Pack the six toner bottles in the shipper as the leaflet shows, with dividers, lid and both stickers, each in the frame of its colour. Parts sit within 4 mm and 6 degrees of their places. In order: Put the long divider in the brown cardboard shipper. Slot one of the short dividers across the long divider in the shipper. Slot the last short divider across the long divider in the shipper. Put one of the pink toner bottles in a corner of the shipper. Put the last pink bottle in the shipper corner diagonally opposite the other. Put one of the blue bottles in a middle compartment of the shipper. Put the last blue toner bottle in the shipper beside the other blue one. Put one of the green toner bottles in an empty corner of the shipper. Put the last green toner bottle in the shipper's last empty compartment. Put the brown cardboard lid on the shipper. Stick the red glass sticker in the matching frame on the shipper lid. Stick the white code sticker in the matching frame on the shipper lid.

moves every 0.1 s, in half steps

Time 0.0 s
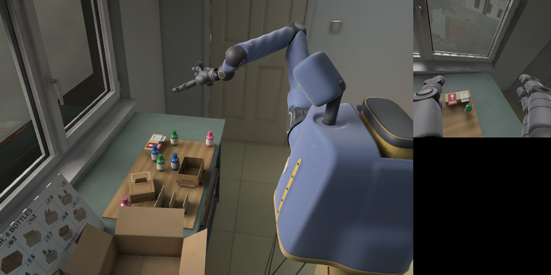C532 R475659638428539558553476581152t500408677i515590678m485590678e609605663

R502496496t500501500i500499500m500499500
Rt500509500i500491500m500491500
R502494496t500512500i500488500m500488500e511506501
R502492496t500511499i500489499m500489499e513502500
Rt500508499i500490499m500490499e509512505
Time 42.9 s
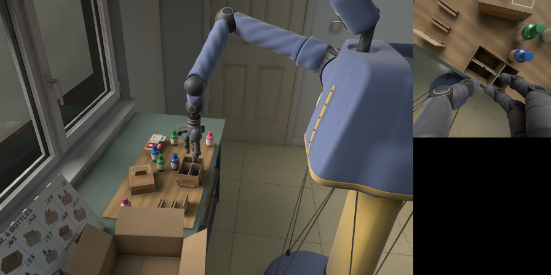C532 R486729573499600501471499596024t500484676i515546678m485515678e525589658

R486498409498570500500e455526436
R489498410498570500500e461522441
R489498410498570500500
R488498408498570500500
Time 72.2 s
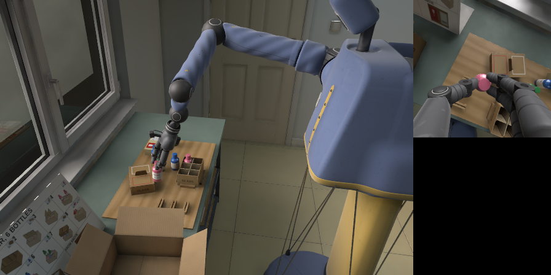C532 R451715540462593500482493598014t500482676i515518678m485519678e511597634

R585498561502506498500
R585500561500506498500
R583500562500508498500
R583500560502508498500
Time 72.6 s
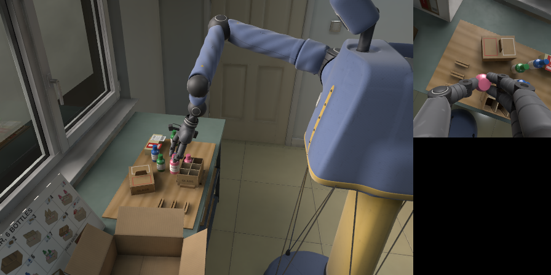C532 R467715552463593501487493599014t500482676i515518678m485519678e518595649

R585498559502506498500
R582502558502506498500e537494559
R570516550502506498500
R556534539
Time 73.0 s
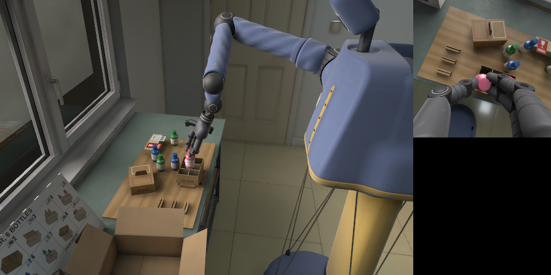C532 R484717565463593503491493599014t500482676i515518678m485519678e525594660

R529542520
R511540504
R502522498500502500500
hold
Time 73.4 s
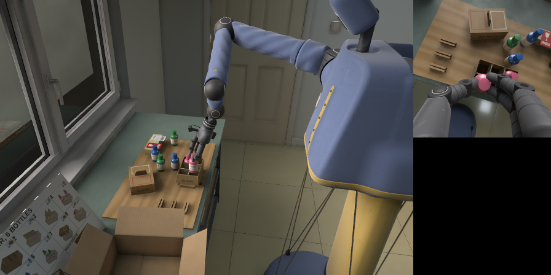C532 R487725568464593504492493599014t500482676i515518678m485519678e525601662

R503496497
hold
hold
hold
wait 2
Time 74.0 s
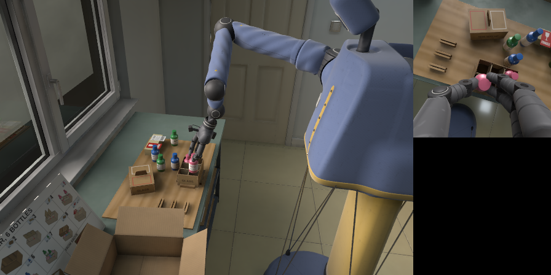C532 R488725568464593504492493599014t500482676i515518678m485519678e525601662

R501496496
hold
hold
hold
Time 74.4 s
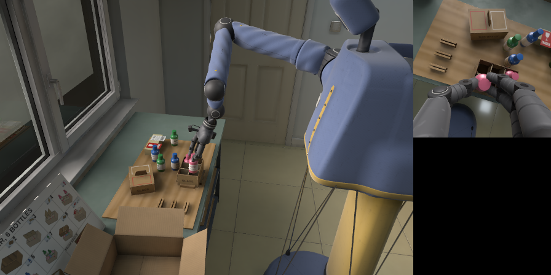C532 R488725568464593504492493599014t500482676i515518678m485519678e525601662

R501508496503500497500
R501522494505500493500
R499534494
R500540498
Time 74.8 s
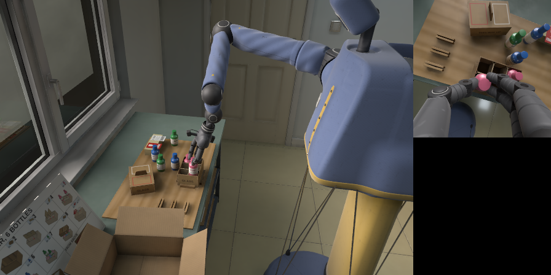C532 R487731567467594506492491599014t500482676i515518678m485519678e523604659

R504548499e496536501
R504552499
R502546498
R502534498
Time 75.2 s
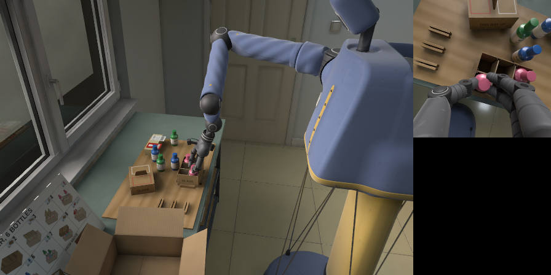C532 R487742567467594505492491599014t500482676i515518678m485519678e521611658

R502516500
hold
hold
hold
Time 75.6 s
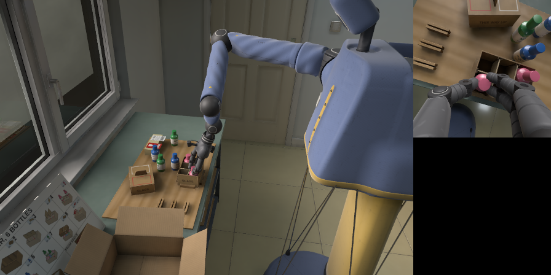C532 R487744567467594505492491599014t500482676i515518678m485519678e521614659

hold
R502498498t500504499i500496499m500496499
Rt500501500i500499500m500499500
Rt500499500i500502500m500502500
Rt500497500i500503500m500503500
Ri500503500m500503500
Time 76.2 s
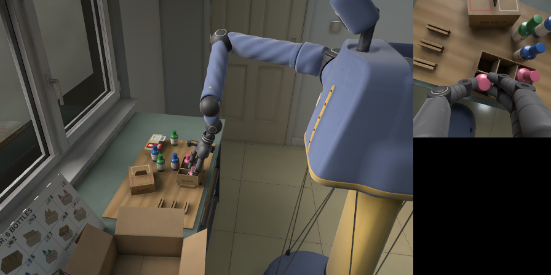C532 R487744567467594505492491599017t500480677i515519678m485521678e521614659

hold
hold
Rm500499500
R502482498i500501499
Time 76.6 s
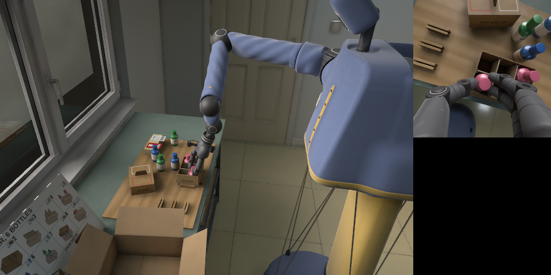C532 R487744567467594505492491599022t500478677i515522679m485523678e521614659

R502456498
R495434505500502500500i500500499
R484424520500506500500t500498500
R466436540500510500500e530454536
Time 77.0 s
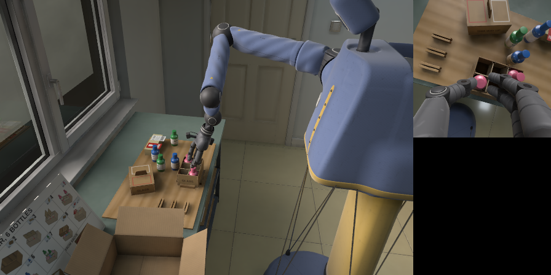C532 R486732569467594506494492599022t500478677i515522677m485522678e524605661

R446466563500514500500i500500501e534474542
R435488576500518500500
R433498580500518500500m500501500
R436508575500516502500
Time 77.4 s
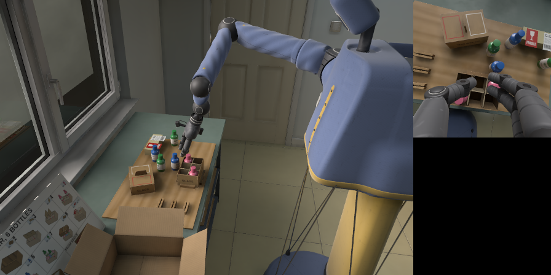C532 R474728583468594509504492600023t500476677i515522678m485522678e531602670

R445520565500512502500
R456526552500506502500
R469528537
R482520520
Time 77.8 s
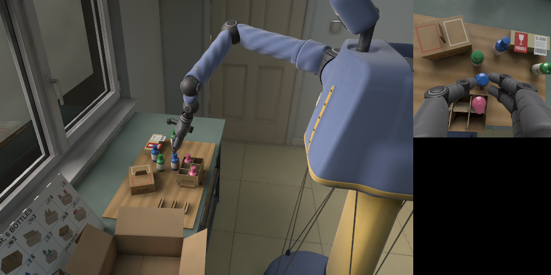C532 R462734598468594511511492599024t500476677i515522678m485523678e534607675

hold
R502498500
hold
hold
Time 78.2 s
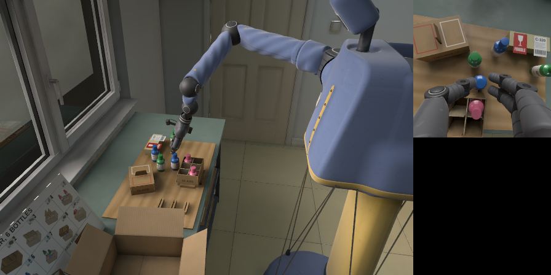C532 R461735599468594511511492599024t500476677i515522678m485523678e535608676

hold
R505520495t500496500i500504500m500503500
R507542492e495526497
R505548495e492526493
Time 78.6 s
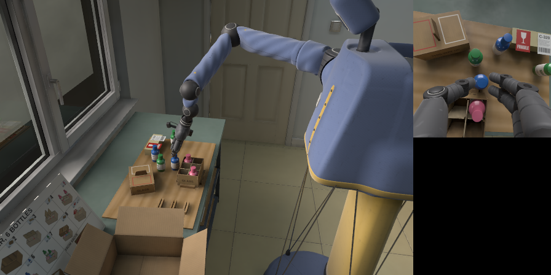C532 R461738598468594511511492599027t500475677i515524678m485524678e534610675

R502536498e498526498
R503520497
hold
hold
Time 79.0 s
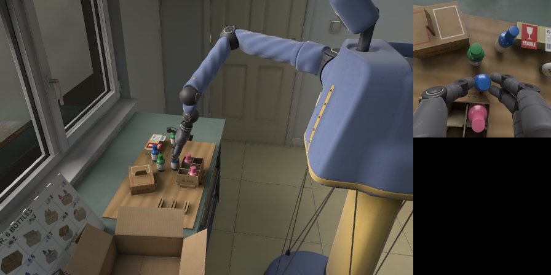C532 R461745598468594511511492599031t500472677i515526678m485526678e533613674

hold
Rt500505500i500495500m500496500
Ri500494500m500495500
Rt500505500i500494500m500495500
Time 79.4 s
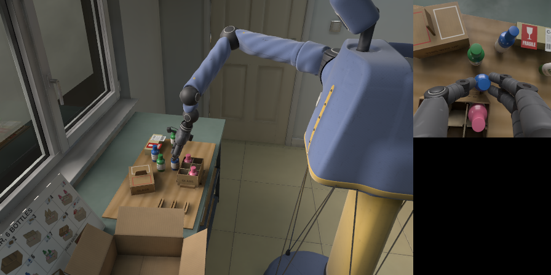C532 R462745598468594511511492599023t500477677i515522679m485522678e533613674

Rt500505500i500494500m500495500
Rt500505500i500494500m500495500
Rt500505500i500494500m500495500
Rt500502499i500498499m500498499
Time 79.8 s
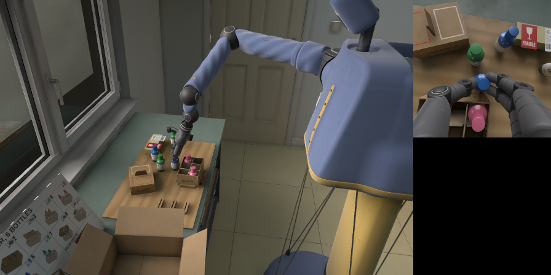C532 R462745598468594511511492599016t500480677i515518679m485519679e533613674

Rt500505497i500495497m500496498
Rt500509496i500493496m500494497
Rt500510496i500492497m500493497
R502492498
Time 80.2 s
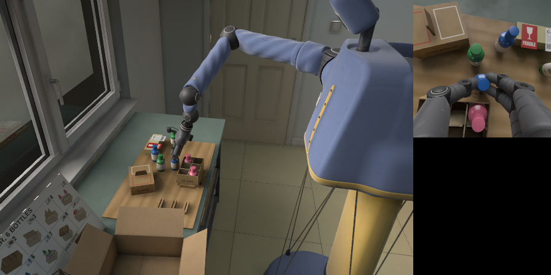C532 R462745598468594511511492599014t500481676i515517678m485518678e533613674

R502472500
R502446500i500494498
R502420498
R503406495500504500500
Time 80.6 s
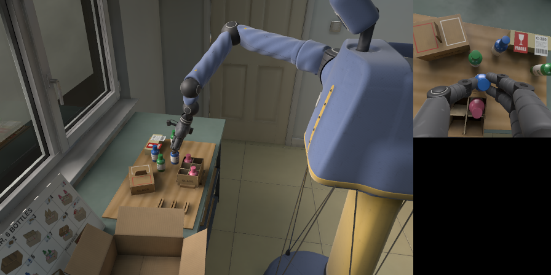C532 R461733598467594511512493599014t500481676i515516678m485518678e535608676

R509402486500518500500e497440486
R517412476500536498500e480434463
R523434464500550498500e460420431
R528460459502558500500e449410405
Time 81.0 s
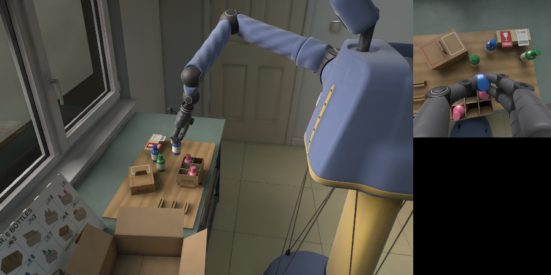C532 R466717594472594519539494592014t500481676i515517678m485518678e531592668

R530480459502560500500e448418393
R530490461502562498500e454442401
R531496463500562498500e459460405
R529502463500560500500e465470413
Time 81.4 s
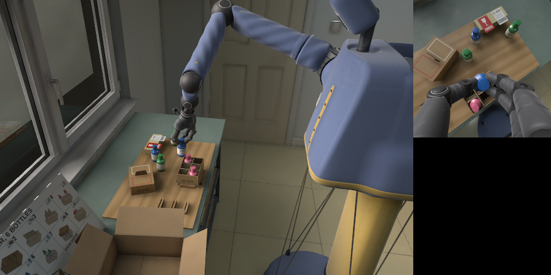C532 R472716586484594530576493564014t500481676i515517678m485518678e522578647

R526516468500556500500e467488425
R522530471500546498500e471496433
R513538483500526498500e478508454
R505536493
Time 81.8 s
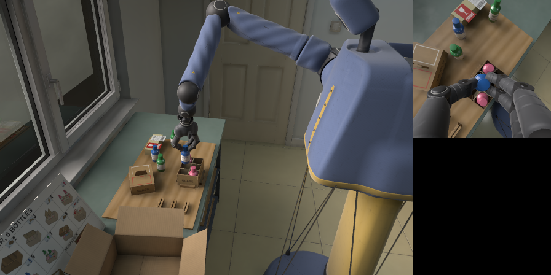C532 R476722582493594533591492542014t500481676i515516678m485518678e516576633

R502520498
hold
R503496497
hold
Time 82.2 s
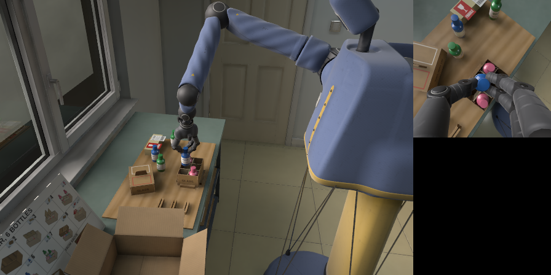C532 R476725582493594533591492542014t500481676i515516678m485518678e515578632

hold
hold
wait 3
R502496500
hold
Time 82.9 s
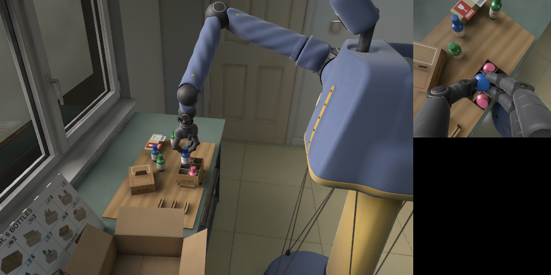C532 R476725582493594533591492542014t500481676i515516678m485518678e515578632

hold
hold
R502508502
R501520504498500498500
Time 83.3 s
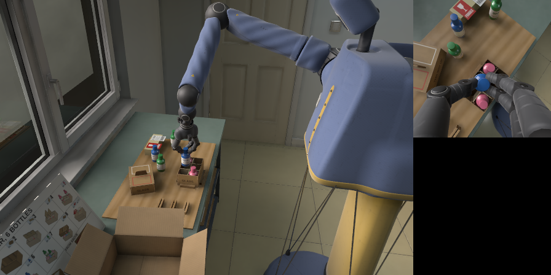C532 R476726582493594533591492542014t500481676i515516678m485518678e515579633

R500532502
R500540500
R502550498
R502552498
